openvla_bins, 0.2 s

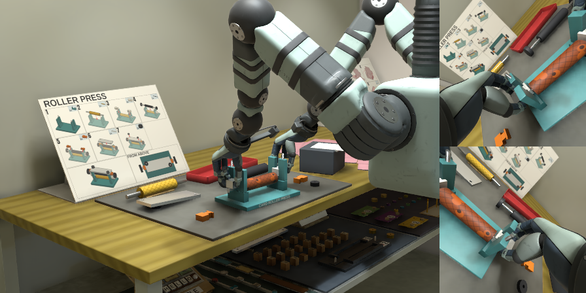R 170 57 1654, -9 99 13, -66 -16 74, 22, tips 12 21 105, 20 56 106, 5 56 106, -8 34 55. L 29 88 1531, 12 95 30, 67 14 -73, 22, tips 13 -21 104, 20 -56 106, 5 -56 106, -8 -34 56. Base. Camera 493, -2 -98 -22

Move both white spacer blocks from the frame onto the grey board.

128 128 128 128 128 128 15 128 137 126 127 123 127 128 124 126 128 128 126 128 128 128 128 128 128 16 129 119 126 127 132 127 128 132 126 128 128 126 128 128 128
